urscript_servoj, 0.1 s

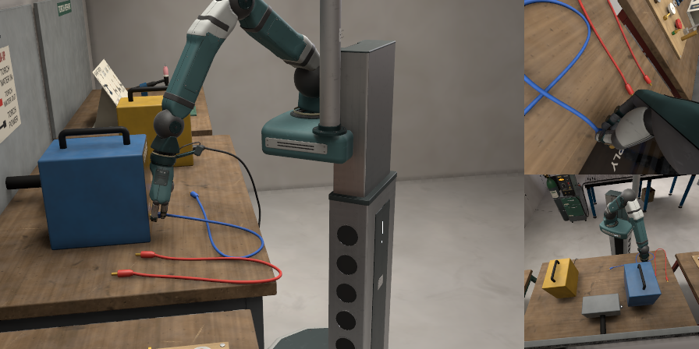R joints -63 42 108 15 -57, 305 435 916, 41 -32 -86, -34 82 -46, 10, tips 22 33 126, 22 54 127, 4 62 124. Torso joints 728. Base. Camera -632 1584 1507, 46 -83 -32, -88 -47 -3
servoj([-1.0994, 0.7346, 1.8802, 0.2545, -1.0017])
rq_move(229)
set_thumb([0.022, 0.033, 0.126])
set_index([0.022, 0.054, 0.127])
set_middle([0.004, 0.062, 0.124])
set_torso([0.728])
set_base([0.000, 0.000, 0.0000])

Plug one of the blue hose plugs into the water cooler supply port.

servoj([-1.0984, 0.7300, 1.9174, 0.2202, -1.0059])
rq_move(210)
set_thumb([0.023, 0.028, 0.126])
set_index([0.022, 0.058, 0.127])
set_middle([0.004, 0.066, 0.124])
set_base([0.000, 0.000, -0.0001])
